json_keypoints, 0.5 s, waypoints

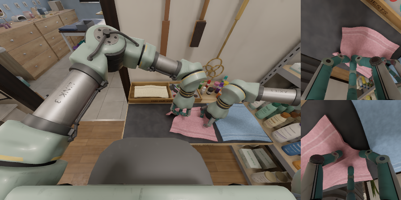R 398 -330 21, 0 8 -100, -86 -50 -4, 48, tips 0 -32 147, 27 16 146, -28 16 147. L 402 -158 94, 1 -4 -100, 87 -49 3, 2, tips 0 10 143, 7 -6 142, -7 3 140. Base. Head 0 49. Camera 103 -3 540, 66 0 -75, 0 -100 0
{"right": {"points": [397.9, -339.4, 140.5, 427.4, -313.3, 22.2, 368.7, -347.3, 19.5], "thumb": [0.0, -32.1, 146.8], "index": [26.6, 15.7, 146.4], "middle": [-28.4, 16.2, 146.6]}, "left": {"points": [401.0, -153.5, 213.9, 411.2, -163.8, 94.3, 392.1, -153.0, 93.7], "thumb": [0.0, 9.9, 142.7], "index": [6.7, -6.4, 142.5], "middle": [-7.4, 2.6, 140.4]}, "base": [0.0, 0.0, 0.000], "head": [0.000, 0.849]}

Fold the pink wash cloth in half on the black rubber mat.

{"right": {"points": [397.3, -338.7, 138.9, 419.7, -317.3, 20.1, 375.0, -343.3, 18.2], "thumb": [0.0, -22.1, 146.9], "index": [19.8, 11.8, 146.3], "middle": [-20.9, 12.7, 146.7]}, "left": {"points": [401.1, -153.8, 213.8, 418.3, -167.8, 94.3, 385.4, -149.1, 93.4], "thumb": [0.0, -10.1, 129.6], "index": [-18.1, 10.6, 120.9], "middle": [17.5, 10.1, 121.8]}, "base": [-0.1, 0.0, 0.000]}
